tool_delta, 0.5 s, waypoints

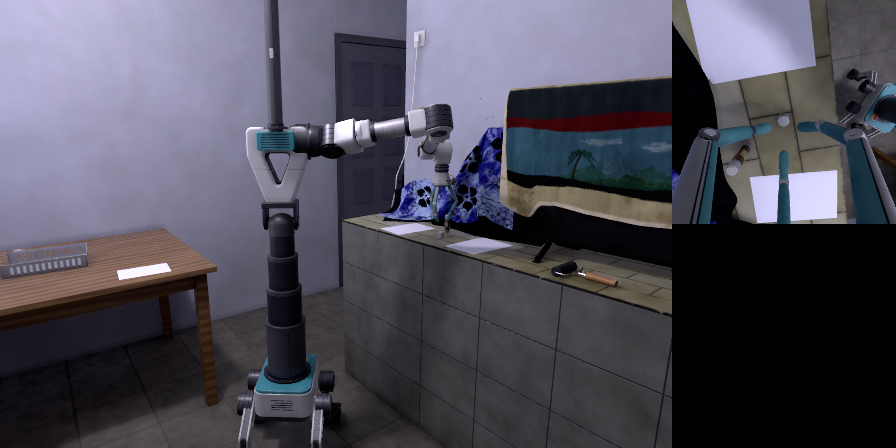R 449 415 1886, 0 100 0, -99 0 10, 47, tips 0 -30 199, 26 15 199, -26 15 199. Base. Camera 1403, 0 22 97, 100 2 0

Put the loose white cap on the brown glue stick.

R508496560499500499499t500500500i499500500m500500500 B500500501
